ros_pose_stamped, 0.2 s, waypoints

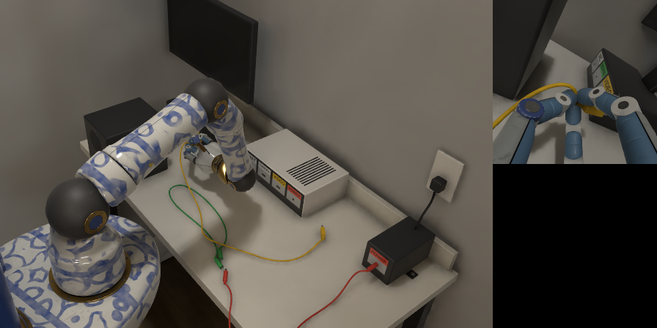R 599 198 78, 29 94 -19, 96 -29 2, 2, tips 0 -5 147, 9 6 147, -10 4 146. Base. Camera -365 -647 1000, 66 44 -61, 59 -81 4
pose: {position: {x: 0.5991, y: 0.1981, z: 0.0780}, orientation: {x: -0.616, y: -0.462, z: -0.517, w: 0.373}}
gripper: {position: 0.0018}
thumb: {thumb_x: 0.0000, thumb_y: -0.0052, thumb_z: 0.1471}
index: {index_x: 0.0088, index_y: 0.0059, index_z: 0.1467}
middle: {middle_x: -0.0103, middle_y: 0.0038, middle_z: 0.1465}
base: {forward: 0.0000, left: 0.0000, turn_left: 0.000}

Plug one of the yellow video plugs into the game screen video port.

pose: {position: {x: 0.6016, y: 0.2059, z: 0.0790}, orientation: {x: -0.614, y: -0.452, z: -0.523, w: 0.380}}
gripper: {position: 0.0000}
thumb: {thumb_x: 0.0000, thumb_y: 0.0028, thumb_z: 0.1431}
index: {index_x: -0.0012, index_y: -0.0001, index_z: 0.1417}
middle: {middle_x: -0.0013, middle_y: 0.0008, middle_z: 0.1415}
